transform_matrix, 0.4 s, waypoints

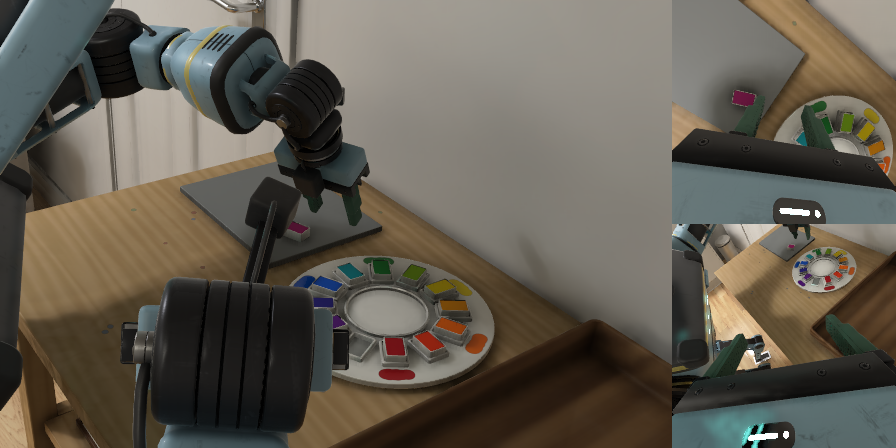R 388 -205 1088, 14 79 -60, 98 -19 -2, 110. L 610 303 897, 32 29 -90, 69 -72 1, 52. Base. Camera 304 -690 1474, 26 83 -50, 96 -26 6
right matrix: 0.128 0.981 0.145 0.388 0.584 -0.193 0.789 -0.205 0.802 -0.017 -0.598 1.088; gripper: 0.110
left matrix: 0.651 0.690 0.316 0.610 0.627 -0.723 0.290 0.303 0.428 0.009 -0.903 0.897; gripper: 0.052
base: 0.000 0.000 0.000

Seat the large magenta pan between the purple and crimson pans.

right matrix: 0.129 0.981 0.144 0.388 0.585 -0.192 0.788 -0.204 0.801 -0.017 -0.599 1.088
left matrix: 0.675 0.669 0.311 0.568 0.609 -0.743 0.276 0.349 0.416 0.004 -0.910 0.878
